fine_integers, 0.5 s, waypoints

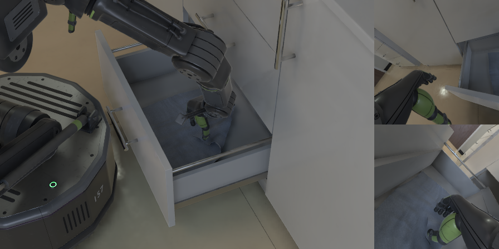R 306 -399 151, 4 -4 -100, 64 77 0, 46, tips 15 17 124, 21 78 125, 4 78 125, -13 78 122, -28 80 109. L 358 -34 394, 0 0 -100, -100 0 0, 96, tips 15 12 123, 21 -106 124, 4 -106 125, -13 -107 122, -28 -104 102. Camera -762 -859 1420, 62 29 -73, 41 -91 -2
30645,-39854,15111,10512,29038,-358,4583,1488,1683,12420,2101,7758,12531,424,7775,12506,-1261,7781,12188,-2770,7970,10941,35786,-3390,39383,-22188,22198,0,9600,1504,1197,12309,2111,-10564,12424,399,-10617,12530,-1256,-10692,12154,-2816,-10435,10223

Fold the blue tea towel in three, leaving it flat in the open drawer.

31459,-40209,12008,7761,29685,-225,4604,1478,1654,12422,2105,7764,12529,422,7776,12480,-1264,7797,12184,-2774,7942,10964,35784,-3391,39384,-22199,22209,-3,9600,1504,1197,12309,2111,-10564,12424,399,-10617,12531,-1256,-10692,12153,-2816,-10435,10223
